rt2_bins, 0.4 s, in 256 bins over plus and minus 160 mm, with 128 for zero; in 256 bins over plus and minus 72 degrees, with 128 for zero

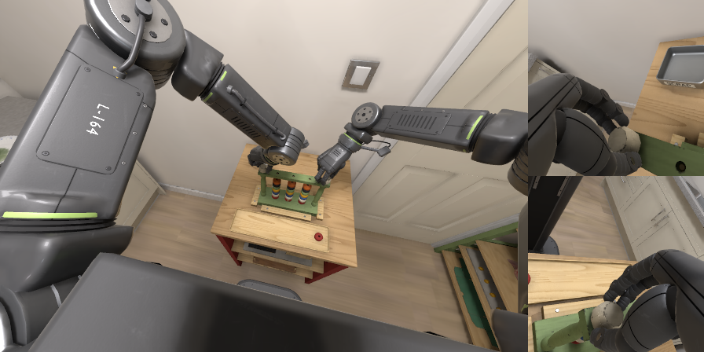R 482 -113 1008, 0 -1 -100, -70 72 0, 26, tips 14 18 105, 20 57 106, 4 57 105, -9 36 47, -18 35 42. L 487 94 1009, 0 0 -100, -62 -79 0, 26, tips 14 -19 105, 20 -57 106, 5 -58 106, -9 -36 47, -18 -35 42. Base. Head 12 54. Camera 127 15 1468, 57 12 -81, 21 -98 0

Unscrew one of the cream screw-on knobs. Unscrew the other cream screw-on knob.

0 128 127 128 128 127 50 139 127 125 128 128 133 128 129 132 128 128 127 132 128 127 131 127 127 128 128 128 51 139 127 131 128 128 123 128 128 124 128 128 129 132 128 129 131 128 128 128 128 128
